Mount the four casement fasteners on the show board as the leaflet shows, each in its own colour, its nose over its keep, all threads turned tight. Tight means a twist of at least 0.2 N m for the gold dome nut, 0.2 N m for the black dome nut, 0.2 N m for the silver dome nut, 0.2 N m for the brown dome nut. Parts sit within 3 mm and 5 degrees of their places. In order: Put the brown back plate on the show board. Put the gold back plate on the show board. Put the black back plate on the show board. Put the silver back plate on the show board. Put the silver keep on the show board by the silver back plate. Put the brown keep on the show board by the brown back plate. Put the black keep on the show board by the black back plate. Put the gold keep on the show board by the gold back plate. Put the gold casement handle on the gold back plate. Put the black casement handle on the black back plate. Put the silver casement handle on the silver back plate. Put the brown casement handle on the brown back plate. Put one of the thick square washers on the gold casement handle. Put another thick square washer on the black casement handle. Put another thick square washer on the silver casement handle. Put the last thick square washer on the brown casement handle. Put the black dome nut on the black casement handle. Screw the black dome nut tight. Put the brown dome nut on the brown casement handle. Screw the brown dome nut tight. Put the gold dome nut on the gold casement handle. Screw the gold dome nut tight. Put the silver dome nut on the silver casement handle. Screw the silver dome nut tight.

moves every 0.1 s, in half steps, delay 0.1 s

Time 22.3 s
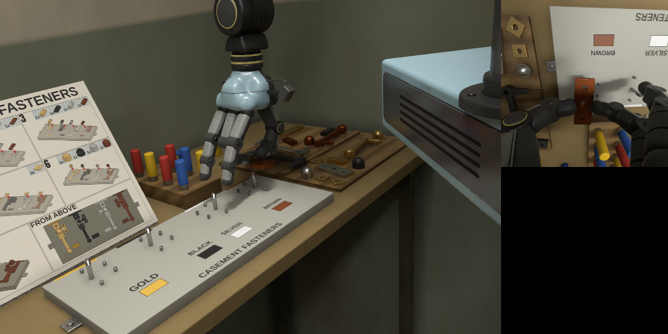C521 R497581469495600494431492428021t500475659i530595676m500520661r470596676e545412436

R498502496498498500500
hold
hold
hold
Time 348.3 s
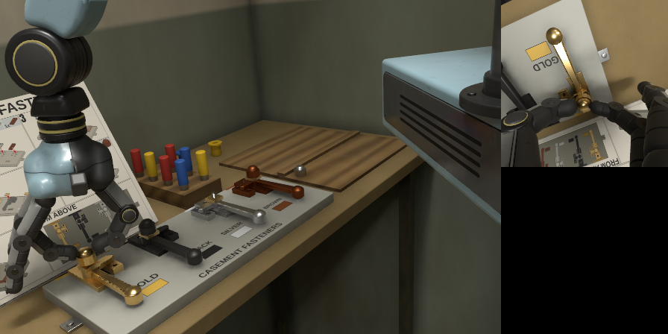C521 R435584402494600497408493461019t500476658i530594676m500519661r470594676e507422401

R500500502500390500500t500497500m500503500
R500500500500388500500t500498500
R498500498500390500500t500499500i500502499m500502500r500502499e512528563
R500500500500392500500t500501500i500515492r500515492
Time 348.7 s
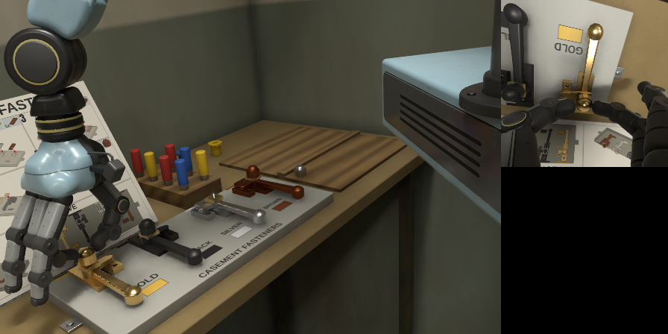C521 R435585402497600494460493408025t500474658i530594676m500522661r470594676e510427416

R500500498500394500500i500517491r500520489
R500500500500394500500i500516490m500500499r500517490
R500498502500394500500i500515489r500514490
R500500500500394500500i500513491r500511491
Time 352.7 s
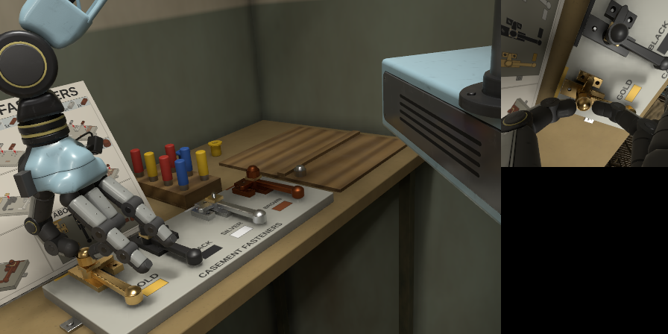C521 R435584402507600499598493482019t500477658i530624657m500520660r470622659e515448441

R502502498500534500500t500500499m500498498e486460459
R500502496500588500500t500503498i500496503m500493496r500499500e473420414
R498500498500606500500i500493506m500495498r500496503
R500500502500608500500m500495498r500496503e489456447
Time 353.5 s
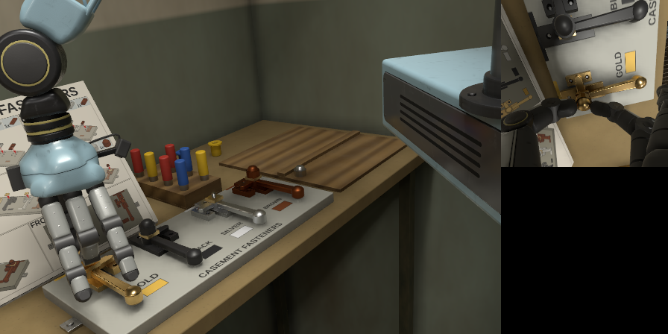C521 R435585402503600493537493407019t500477658i530614666m500519660r470614666e511431422

R502500502500608500500i500492505m500490495r500496502
R502500500498610500500t500506497i500493504m500489495r500492505
R502500500498610500500t500507497i500492504m500488495r500492505
R502502500500610500500i500493504m500488494r500492504
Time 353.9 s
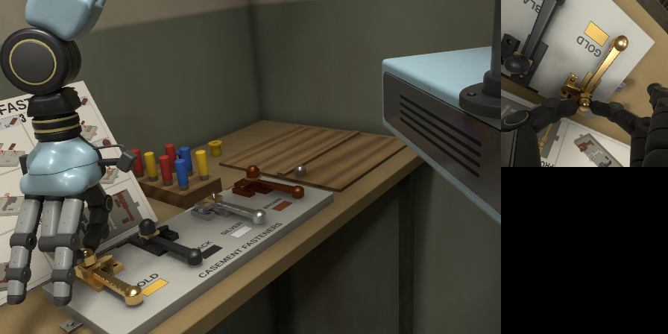C521 R435585402497600493461492408018t500477658i530604671m500519661r470608669e509425412

R502502498500610500500t500503498i500499501m500494497r500499500
R502502498500612500500t500499500i500505498m500499500r500506497e479480417
R502500498500588500500i500505497m500501500
R502500498500544498500t500499500
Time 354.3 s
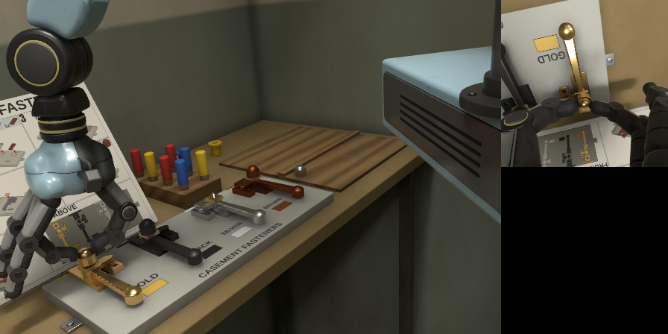C521 R435585402493600497408492462019t500477658i530604672m500519661r470609669e506421397

Rt500498500m500502500
R500500502500500500500t500498500i500502499m500503500r500500499
Rm500503500
Ri500505497r500504497
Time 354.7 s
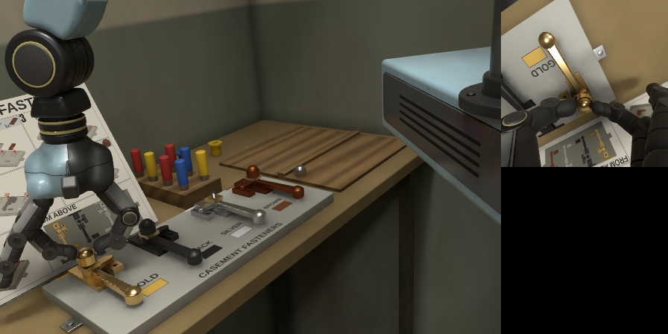C521 R435585402493600498404493473023t500475658i530606670m500522661r470610668e506421396

R500500500500476500500i500511493r500509494
R500500500500434500500i500513490r500510493
R502500502500402500500i500511491m500500499r500509493
R502500502500390500500i500505496r500506495
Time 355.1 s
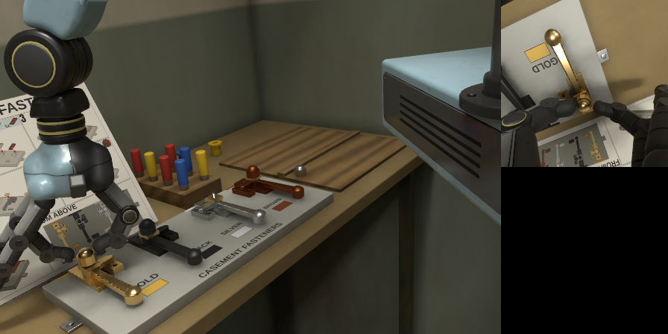C521 R435585402494600496416493446025t500475658i530618663m500523661r470619662e507422404

R500500500500388500500t500501500i500509492
R498500500500388500500i500508493r500502498
R500500500500390500500i500505496e510530559
R500500500500392500500r500501499
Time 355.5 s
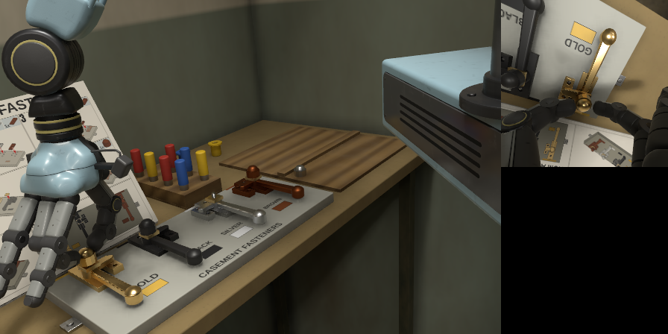C521 R435585402499600493480493402024t500475658i530624658m500523660r470624658e510428417

R500500498500394500500
R500500500500394500500
R502500500500394500500
R502500498500394500500
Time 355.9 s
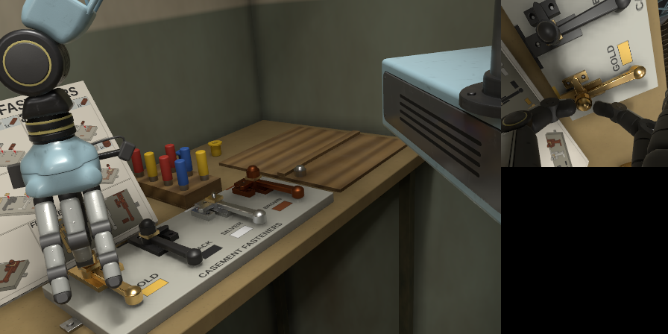C521 R435585402504600494553493416024t500475658i530625657m500523660r470624657e512435427

R500500500500396500500
R500500500500394500500t500503500m500497500
R502500498500394500500t500504500m500495500e516558563
R502500498500432500500t500504500e520568571
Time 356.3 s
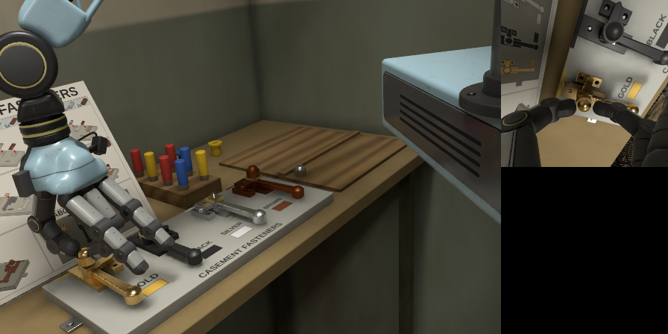C521 R435585402507600498597493476021t500477658i530625657m500522660r470624657e514442436

R502502502500510500500t500499500m500495500e505518518
R502502500500574500500t500499500m500499500e483448445
R500500496500602500500t500502499i500497502m500495498r500498502e479430423
R498500500500608500500i500495504r500494505
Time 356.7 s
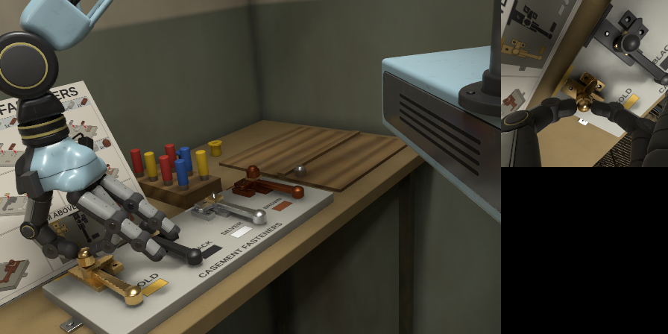C521 R435585402507600497593493464019t500476658i530625657m500519660r470624657e512439432

R500500506500608500500t500504498i500493506r500493506
R502500504500608500500i500494505r500493506
R500500500500608500500i500493505m500494498r500493505
R500500500500606500500t500504499i500494505m500493497
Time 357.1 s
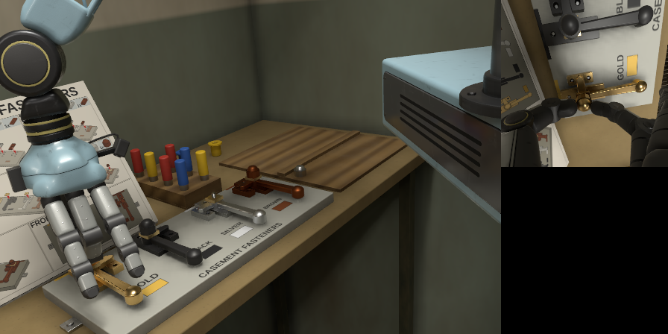C521 R435585402503600494542493409019t500477658i530617663m500520660r470617664e511432424

R500500500500606500500i500493505m500492496r500496503
R502500500500606500500t500505498i500494504m500491496r500494504
R502500500498606500500i500497502r500493504
R502500500498608500500t500506498i500496502m500490495
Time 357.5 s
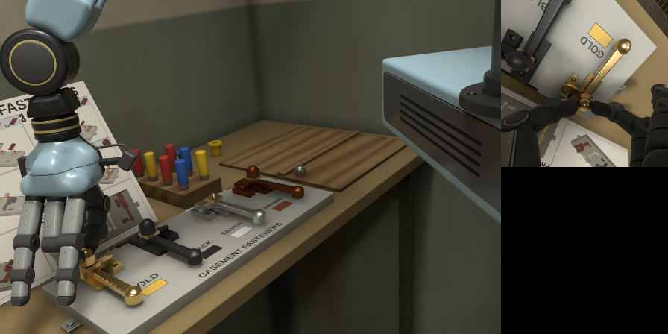C521 R435585402498600493468493406019t500477658i530609669m500519660r470610668e509426413

R502500500500610500500t500504499i500497502m500493497r500499501
R502500500500610500500t500501500i500499500m500498499r500503498e479476417
R500500500500590500500t500499500i500502499m500501500r500504498
R500500500500514500500
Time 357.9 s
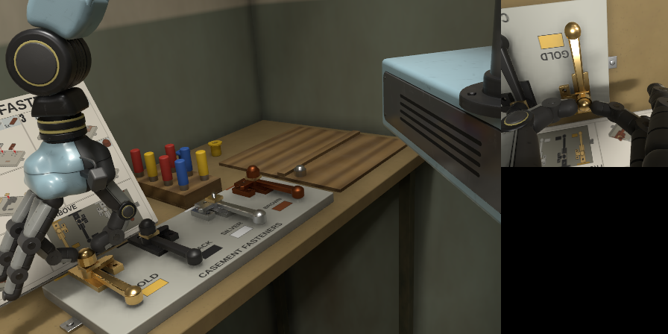C521 R435585402493600496411492455019t500477658i530607670m500520661r470608669e506421399

R500502500502436500500t500498500m500502500
R500502502502394500500t500498500m500502500
R500500500500388500500t500499500i500505496m500502500r500504497
R500498498500390500500i500506496r500505496
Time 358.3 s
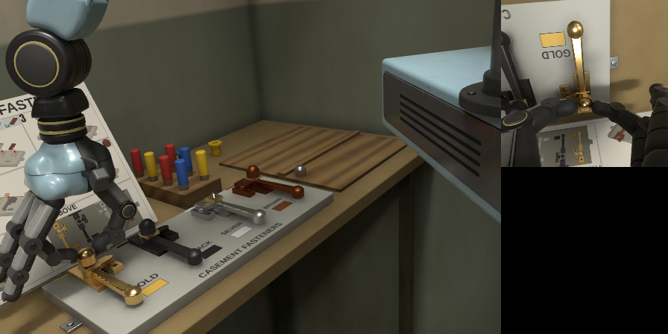C521 R435585402496600495437493423023t500475658i530609669m500521661r470611668e509424410

R502500500500392500500i500510493r500508494
R500500500500394500500i500509493r500509493
R500500500500394498500i500507494r500508494
R500500500500394500500i500504496r500505496
